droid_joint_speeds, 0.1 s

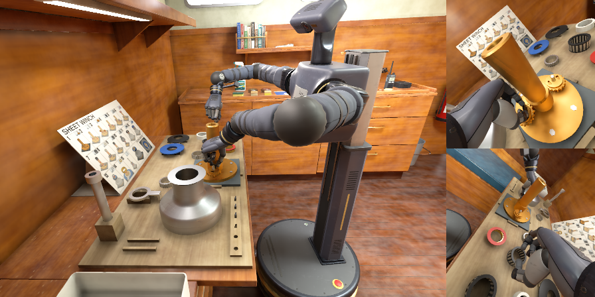R joints 96 74 -95 118 113 -59 -37, 431 -236 134, 0 0 -100, 27 96 0, 11, tips 18 28 107, 18 65 108, 6 43 74, -10 40 66, -21 39 60. L joints 103 50 -116 131 44 -51 80, 462 100 85, 4 -12 -99, -92 39 -9, 3, tips 15 -33 124, 16 -58 125, 7 -44 66, -10 -41 59, -21 -40 54. Torso joints 641. Base. Camera 454 867 510, -4 -90 -43, -100 6 -4

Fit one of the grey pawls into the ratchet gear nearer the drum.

[0.00, 0.00, 0.00, 0.00, 0.00, 0.00, 0.00, 0.88, 0.000, 0.000, 0.000, 0.000, 0.000, 0.000, 0.000, 0.000, 0.000, 0.000, 0.000, 0.000, 0.000, 0.000, 0.000, -0.07, -0.02, 0.00, -0.01, -0.08, 0.00, 0.04, 1.00, 0.000, 0.000, 0.000, 0.000, 0.000, 0.000, 0.000, 0.000, 0.000, 0.000, 0.000, 0.000, 0.000, 0.000, 0.000, 0.000, 0.000, 0.000, 0.00]
